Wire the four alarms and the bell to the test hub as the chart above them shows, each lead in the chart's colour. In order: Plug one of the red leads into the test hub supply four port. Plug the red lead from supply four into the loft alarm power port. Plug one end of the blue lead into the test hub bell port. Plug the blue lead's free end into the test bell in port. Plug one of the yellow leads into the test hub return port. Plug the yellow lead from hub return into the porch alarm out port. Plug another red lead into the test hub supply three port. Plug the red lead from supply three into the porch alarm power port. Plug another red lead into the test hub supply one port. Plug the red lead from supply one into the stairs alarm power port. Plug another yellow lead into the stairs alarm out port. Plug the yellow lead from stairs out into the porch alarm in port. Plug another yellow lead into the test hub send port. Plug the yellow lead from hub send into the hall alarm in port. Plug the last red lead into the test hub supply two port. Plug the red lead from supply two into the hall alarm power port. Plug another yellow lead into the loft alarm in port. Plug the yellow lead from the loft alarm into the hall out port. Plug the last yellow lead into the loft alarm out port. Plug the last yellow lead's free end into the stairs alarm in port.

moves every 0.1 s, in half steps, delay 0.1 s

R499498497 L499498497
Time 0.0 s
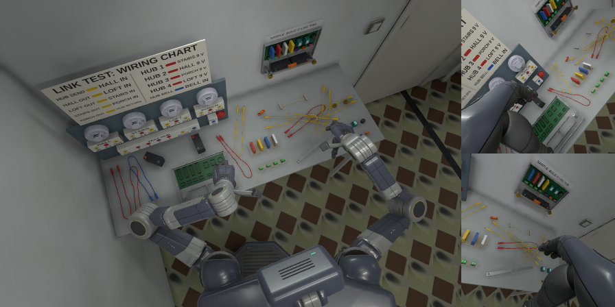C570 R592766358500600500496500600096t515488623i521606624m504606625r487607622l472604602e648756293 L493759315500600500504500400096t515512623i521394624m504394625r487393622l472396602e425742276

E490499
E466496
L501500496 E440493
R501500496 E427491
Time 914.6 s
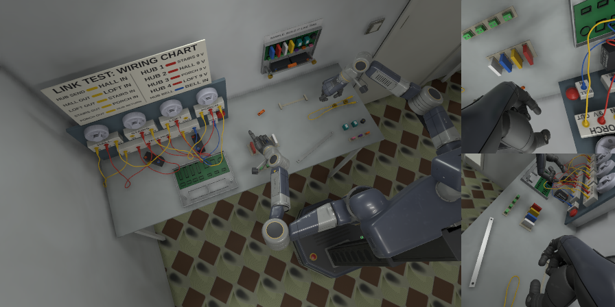C570 R610803430517598504405518474014t517527607i517567608m507544574r490541566l479539560e692763402 L516811387443500582479403485016t515475624i515431625m506456574r490460566l478461559e535764269

R559546546502542505500t501506498i501494498m500500498r500500498l500501498 L485496546
R571552555502548507500t500499501i500501502m500500501r500500501l500500501 L489496541
R575554557503550508500t500501500i500497500m501500500r500501500l500499500e572536491 L494496528
R575556555504552506500t499497501i499503501m500500502r500500501e567532487 L498496510
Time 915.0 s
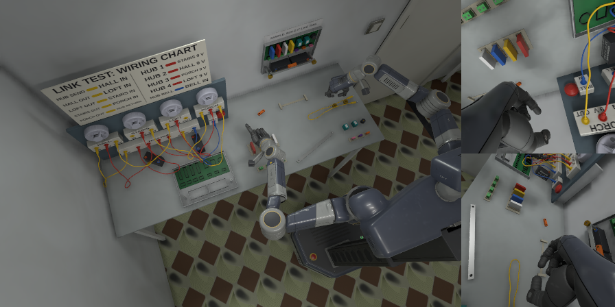C570 R621813440514599501401514503006t518532605i518562606m506543573r490540565l479540558e706770402 L512810396443500582479403485016t515475624i515431625m506456574r490460566l478461559e533763278

R574554554504552506500r500500501e557530485 L500496500
R572554553503550508500t500498501i500502501l500500501e550532483
R572556553503550508500e541532482
R573558556504552506500e533530481
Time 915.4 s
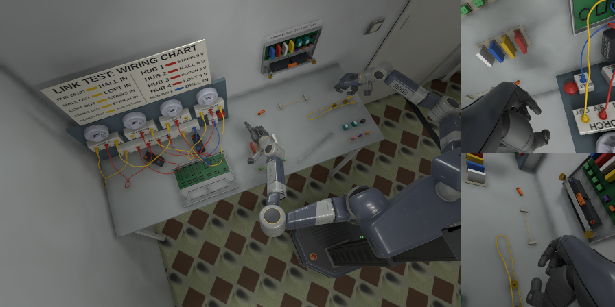C570 R639827454508600499412508546010t517529606i518565608m506543574r490540566l478539559e722779397 L512810398443500582479403485016t515475624i515431625m506456574r490460566l478461559e532762280

R574556558504552506500e526528482
R573556556504550506500e519526484
R572556553504550506500e512524485
R565556548504546506500e502524488
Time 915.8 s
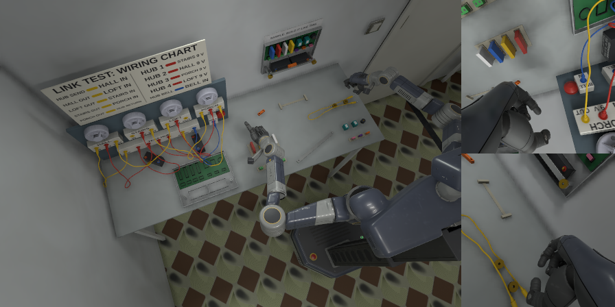C570 R653838466504600498432504573010t518529607i518564608m506543574r490540566l478539560e727784394 L512810398443500582479403485016t515475624i515431625m506456574r490460566l478461559e532762280

R555560540502538505500e493524491
R537564527501526503500e485522494
R518560513502514501500
R506546502
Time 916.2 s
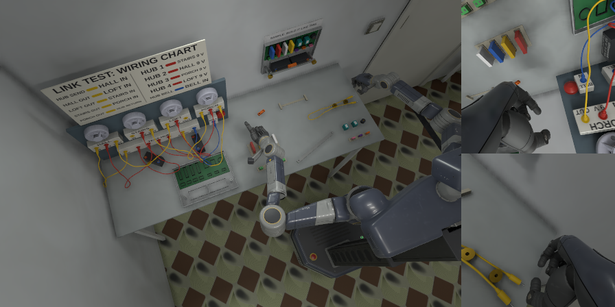C570 R665852475500600499456501590010t518529607i518564608m506543574r490540566l478539560e726789392 L512810398443500582479403485016t515475624i515431625m506456574r490460566l478461559e532762280

R503530499
R501512498
R501502496
hold
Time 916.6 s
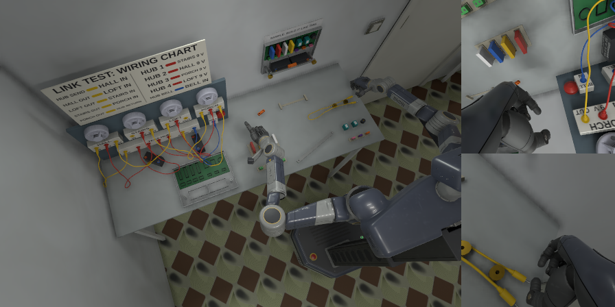C570 R665859476500600500458500591010t518529607i518564608m506543574r490540566l478539560e724792391 L512810398443500582479403485016t515475624i515431625m506456574r490460566l478461559e532762280

hold
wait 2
R499498497 L501500498
R497498497 L499500497
hold
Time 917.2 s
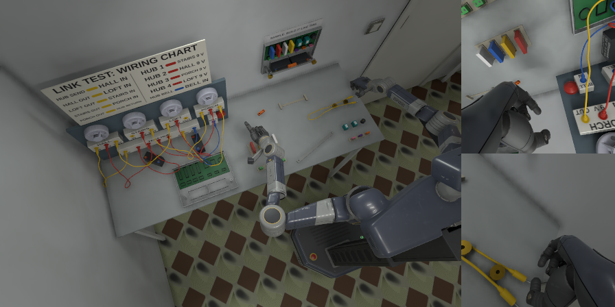C570 R665859476500600500458500591010t518529607i518564608m506543574r490540566l478539560e724792391 L512810398443500582479403485016t515475624i515431625m506456574r490460566l478461559e532762280

R501498498
hold
hold
R499510497
R495524496
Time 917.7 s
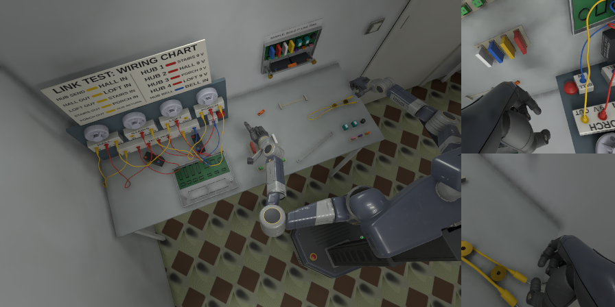C570 R665859476500600500458500591010t518529607i518564608m506543574r490540566l478539560e723792391 L511810398443500582479403485016t515475624i515431625m506456574r490460566l478461559e532762280

R491534495502502501500
R491538495
R497534497
R500526500
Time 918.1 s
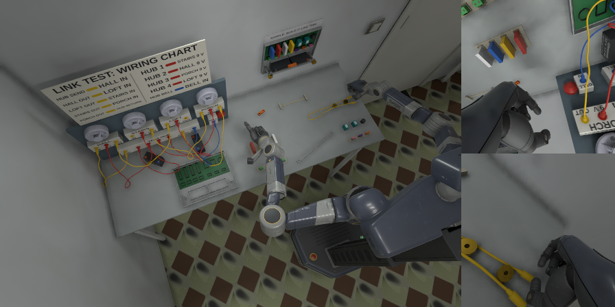C570 R663866475500600500459500591010t518529607i518564608m506543574r490540566l478539560e720795390 L511810398443500582479403485016t515475624i515431625m506456574r490460566l478461559e532762280

R499518504
R499510504
R499504502
hold
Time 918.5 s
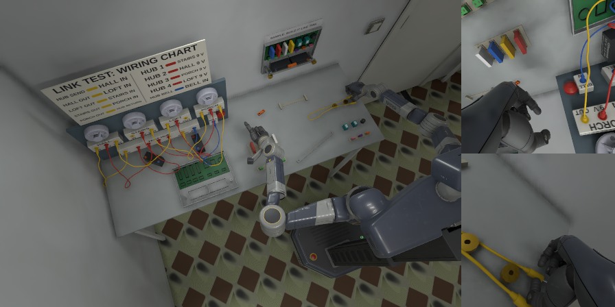C570 R662871476500600500459500591010t518529607i518564608m506543574r490540566l478539560e716796391 L511810398443500582479403485016t515475624i515431625m506456574r490460566l478461559e532762280

hold
hold
hold
hold
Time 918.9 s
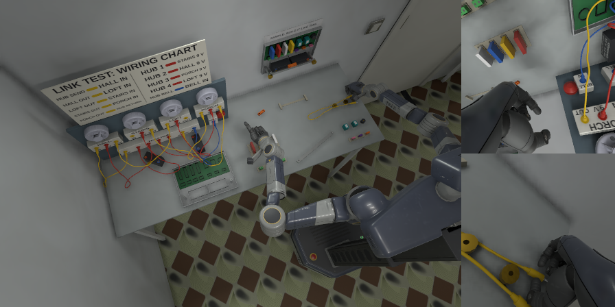C570 R662871476500600500459500591010t518529607i518564608m506543574r490540566l478539560e716796391 L511810398443500582479403485016t515475624i515431625m506456574r490460566l478461559e532762280

Rt500505500i500495500
hold
Ri500495500
Rt500502500i501495500
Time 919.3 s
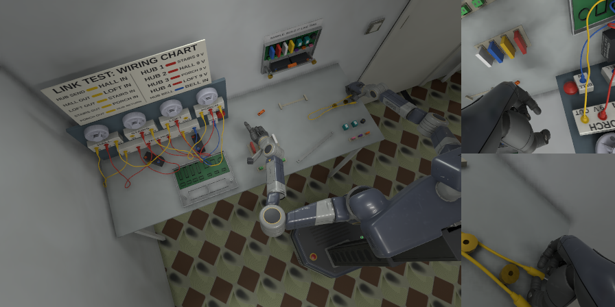C570 R662871476500600500459499591005t518533607i518561608m506543574r490540566l478539560e716796391 L511810398443500582479403485016t515475624i515431625m506456574r490460566l478461559e532762280

Ri501495500
Rt500502500i500499500
Rt500502497i500496497m500500499r500500499l501500499
Rt501507495i501492495m500500497r500500497l501500497
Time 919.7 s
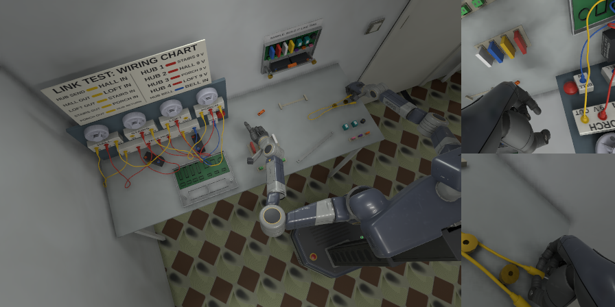C570 R662871476500600500459499591001t518534607i518558609m506543574r490540566l478539560e716796391 L511810398443500582479403485016t515475624i515431625m506456574r490460566l478461559e532762280

Rt502511493i503488492
Ri502489493m500500497r500500497l501500497
R501496496t501512494i503487493m500500497r500500497l501501497 L511496500498502499500
R501490496m500500497r500500497 L523492500498506499500
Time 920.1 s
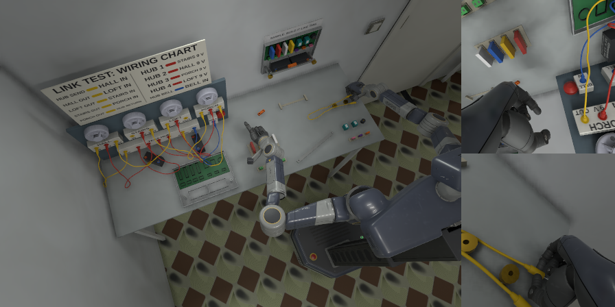C570 R662871476500600500459499591000t518535605i519556607m507544571r490540563l479539557e716796391 L511810398443500582479403485016t515475624i515431625m506456574r490460566l478461559e532762280

R501480498m500500497r500500497l500500498 L545482505500512500500
R499466497m500500497r500500497l500500498 L570474508502518501500
R496450494e518478509 L588466510500522500500
R489434489498498499500m500500497r500501497l500501498 L596464513500524500500
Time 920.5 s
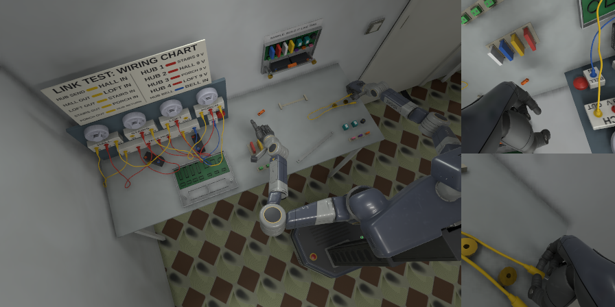C570 R662866476500600501459499591000t518535606i519556608m507544567r490540559l479540554e720793391 L523806400453500588477403488016t515475624i515431625m506456574r490460566l478461559e532757281

R480426486498494499500 L598464514500524500500
R467420481498488499500 L598464514500524500500
R460416476496484499500m500501498r499501499l500501499 L598464514500526500500e499472530
R455414472497482497500 L595464515500526500500
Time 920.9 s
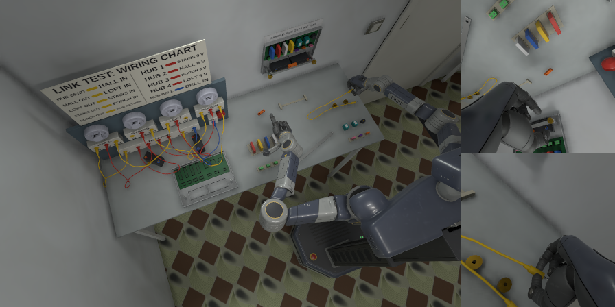C570 R656849473500600499453501588000t518535606i519556608m507544565r490541557l479540552e723787394 L546798404470501595475403493016t515475624i515431625m506456574r490460566l478461559e531750285

R453412471497480497500e492458521 L595464515501526498500
R451412471496480499500i503488492r500502499e488456521 L598464514501526498500
R451414471496478499500e481458521 L598464514500526500500
R450416468496476499500e478456519 L598462514502526501500
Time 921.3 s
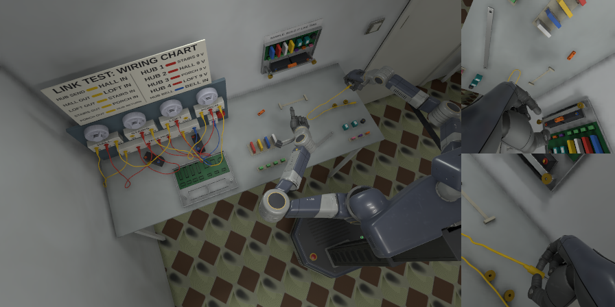C570 R645830467503600498440503580000t518535606i519556608m507545563r490543556l478541551e721778398 L567791407489501599474404498016t515475624i515431625m506456574r490460566l478461559e532742294

R445422464497474497500e468462518 L598468512502522501500
R439432459495468496500e458466516 L599476510500518500500
R432444453493460495500e447470514 L601486505500514500500
R428450449493454495500e440470511 L602498496500508500500
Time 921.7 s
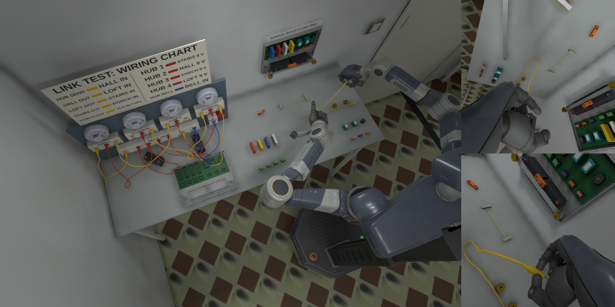C570 R632814459506600496424508564000t518535606i519556608m507545563r490543556l478541551e713770402 L590785410505500600474403502016t515475624i515431625m506456574r490460566l478461559e534740306

R426454446493452495500 L599504493
R425454445493452495500 L593502493
R426456446493454495500 L576500493
R430458447493456495500 L550500493
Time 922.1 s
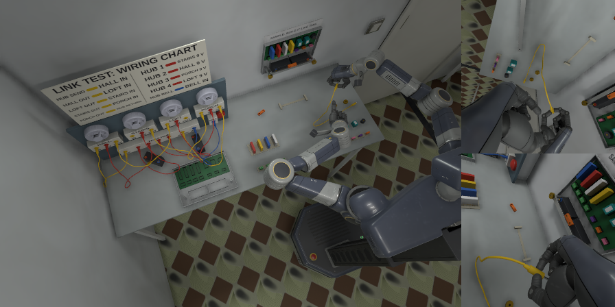C570 R616804447512599494406514532000t518535606i519556608m507545563r490543556l478541551e696764403 L611785409507501600474403502016t515475624i515431625m506456574r490460566l478461559e539746323

R444464455495464496500 L527500496
R461474468497476497500
R479486481498486499500 L503498497
R495494492
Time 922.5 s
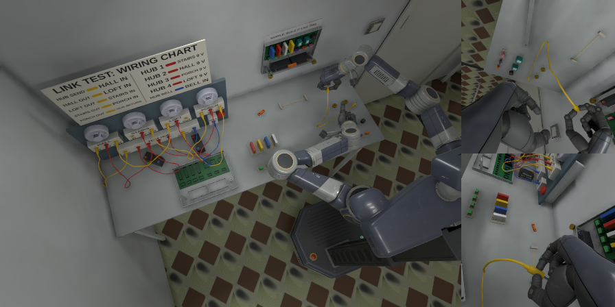C570 R604798439517598494402517508000t518535606i519556608m507545563r490543556l478541551e684759401 L615785409507500600474403502016t515475624i515431625m506456574r490460566l478461559e541747327

Rt500512494i503487491
hold
hold
hold
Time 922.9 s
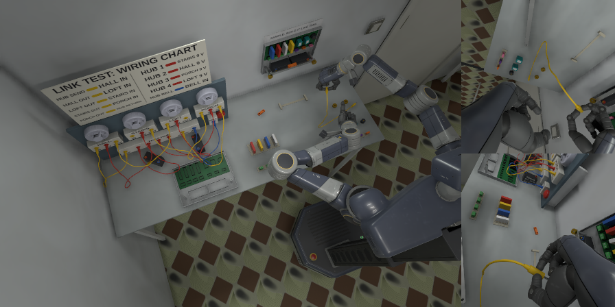C570 R604797439516598494402517507000t518535606i519556608m507545563r490543556l478541551e684759401 L616785409507500600474403502016t515475624i515431625m506456574r490460566l478461559e541747327

hold
R503500497
hold
hold
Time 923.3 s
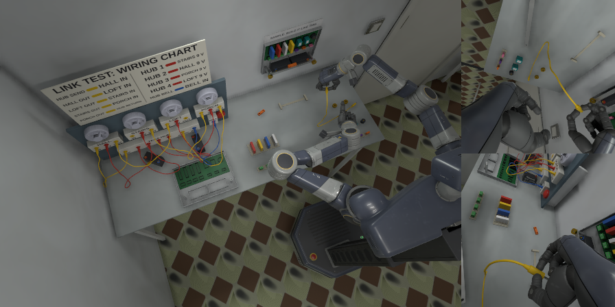C570 R604798439516598494402517507000t518535606i519556608m507545563r490543556l478541551e685760401 L616785409507500600474403502016t515475624i515431625m506456574r490460566l478461559e541747327

hold
hold
hold
hold
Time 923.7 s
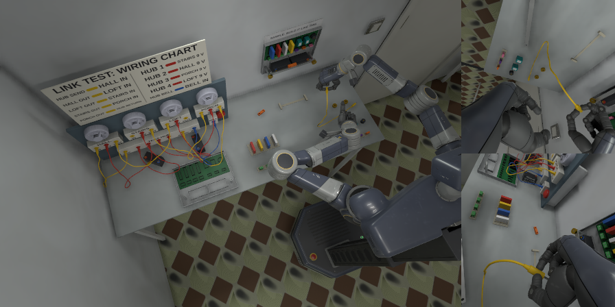C570 R604798439516598494402517507000t518535606i519556608m507545563r490543556l478541551e685760401 L616785409507500600474403502016t515475624i515431625m506456574r490460566l478461559e541747327

L499506508
Rt500511495 L494514521502500501500
L489524539504500500500
L485532550504498500500
